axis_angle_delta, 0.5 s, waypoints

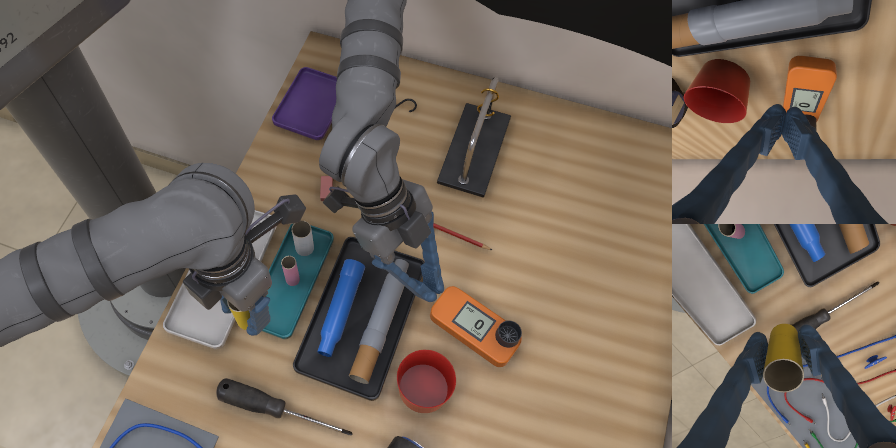R 561 -113 198, 1 0 -100, 100 -5 1, 28. L 710 85 111, 50 -3 -87, 7 100 0, 0. Camera 864 -263 1014, -31 34 -89, 78 62 -4

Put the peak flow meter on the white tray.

right gripper: 2.2
left position: 2.7 3.0 -5.3; rotation: 0.02 -0.06 1.00 2.9; gripper: 4.0
